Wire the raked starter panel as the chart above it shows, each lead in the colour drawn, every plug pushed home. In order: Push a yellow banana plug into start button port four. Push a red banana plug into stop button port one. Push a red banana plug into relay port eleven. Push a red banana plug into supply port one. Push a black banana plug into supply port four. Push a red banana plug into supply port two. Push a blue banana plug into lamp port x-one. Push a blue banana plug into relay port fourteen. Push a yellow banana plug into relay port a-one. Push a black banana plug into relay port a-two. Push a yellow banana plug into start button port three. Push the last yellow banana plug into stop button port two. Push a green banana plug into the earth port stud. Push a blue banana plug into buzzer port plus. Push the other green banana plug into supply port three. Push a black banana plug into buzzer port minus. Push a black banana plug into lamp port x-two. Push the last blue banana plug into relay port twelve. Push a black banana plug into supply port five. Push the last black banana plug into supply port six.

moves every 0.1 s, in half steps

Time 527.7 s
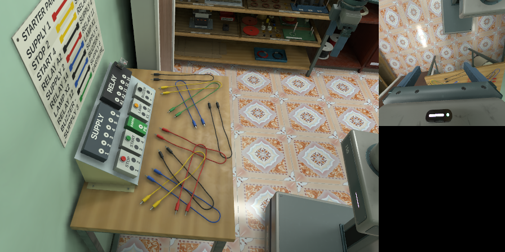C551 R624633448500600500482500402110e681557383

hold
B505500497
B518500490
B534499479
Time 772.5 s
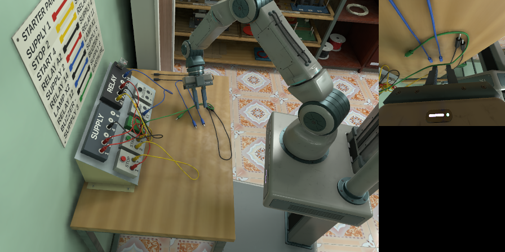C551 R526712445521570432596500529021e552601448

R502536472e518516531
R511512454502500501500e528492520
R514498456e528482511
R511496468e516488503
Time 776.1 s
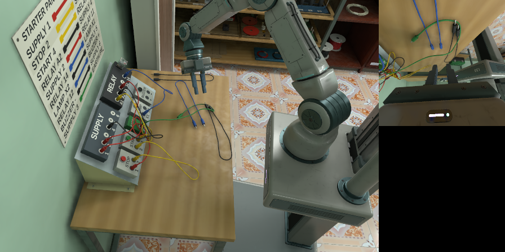C551 R524696449522571433595500531021e564594451

R497500505
hold
hold
R501522498
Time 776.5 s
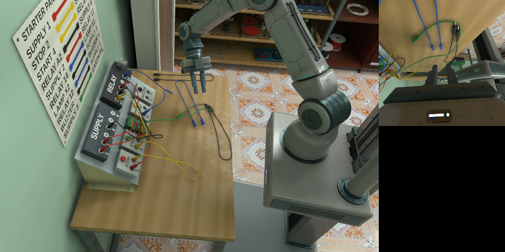C551 R524696450522571433595500531021e564594451

R501546498
R500568500e477540516
R499578497e473546518
R504576482e480540515
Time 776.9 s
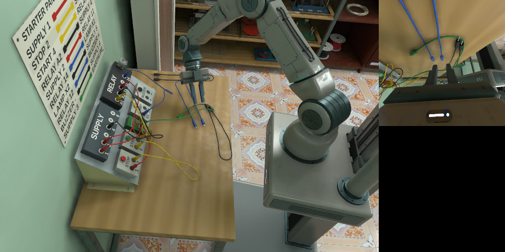C551 R524711449522570432595500531021e559602455

R511564468e485526508
R516540452e493504497
R517514446e499486488
R515502454e502482487
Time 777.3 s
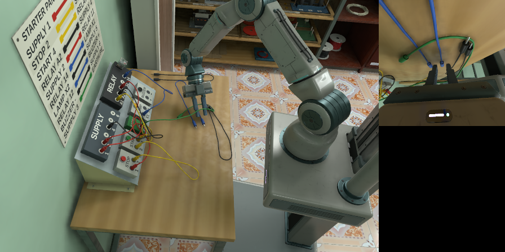C551 R527718438522570432595500531021e558604455

R509500467e501486489
R504500482
hold
hold
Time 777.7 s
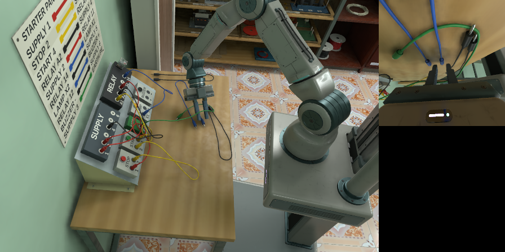C551 R528718435522571433595500531021e558602453

hold
hold
R501500503
R501504503
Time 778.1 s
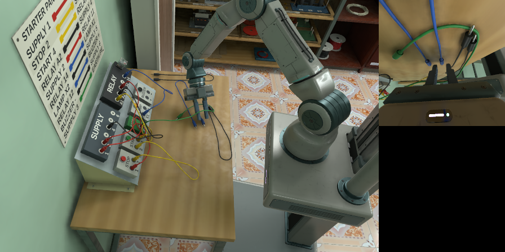C551 R528718436522571433595500531021e558602453

R499508502
R500510500
R500512500
R500512500
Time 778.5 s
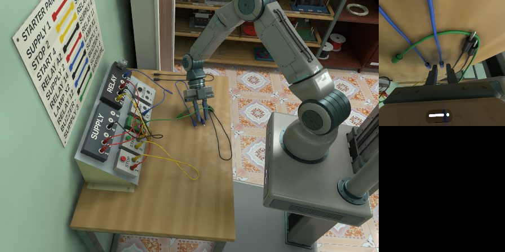C551 R528720436522570433595500531021e557604454

R500510500
R500510500
R500512500
R500512500
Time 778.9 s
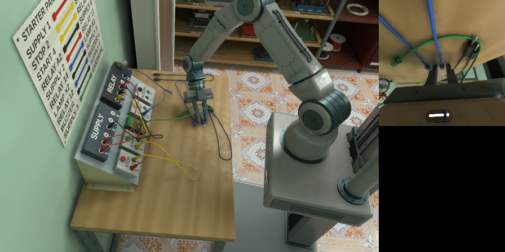C551 R528722436522570432595500531021e557605455

R500500500
hold
hold
hold
hold
